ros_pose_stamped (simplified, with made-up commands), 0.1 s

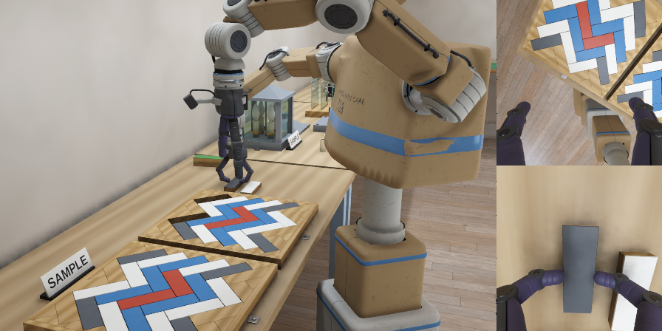R 258 -589 13, 0 0 -100, -84 54 0, 34, tips 0 -26 130, 0 25 131. L 442 167 330, 0 0 -100, 0 -100 0, 126, tips 0 75 146, 0 -74 147. Base. Camera 665 1171 638, -24 -92 -30, -97 25 -1
right_pose: {position: {x: 0.2581, y: -0.5886, z: 0.0129}, orientation: {x: 0.478, y: -0.878, z: 0.000, w: 0.000}}
right_gripper: {position: 0.0341}
right_thumb: {thumb_x: 0.0000, thumb_y: -0.0261, thumb_z: 0.1304}
right_index: {index_x: 0.0000, index_y: 0.0246, index_z: 0.1314}
left_pose: {position: {x: 0.4416, y: 0.1666, z: 0.3300}, orientation: {x: -1.000, y: 0.000, z: 0.001, w: 0.000}}
left_gripper: {position: 0.1261}
left_thumb: {thumb_x: 0.0000, thumb_y: 0.0746, thumb_z: 0.1460}
left_index: {index_x: 0.0000, index_y: -0.0740, index_z: 0.1466}
base: {forward: 0.0000, left: 0.0000, turn_left: 0.000}

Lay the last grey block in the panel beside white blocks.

right_pose: {position: {x: 0.2584, y: -0.5886, z: 0.0137}, orientation: {x: 0.478, y: -0.878, z: 0.000, w: 0.000}}
right_gripper: {position: 0.0180}
right_thumb: {thumb_x: 0.0000, thumb_y: -0.0239, thumb_z: 0.1285}
right_index: {index_x: 0.0000, index_y: 0.0184, index_z: 0.1287}
left_pose: {position: {x: 0.4419, y: 0.1665, z: 0.3299}, orientation: {x: -1.000, y: 0.000, z: 0.000, w: 0.001}}
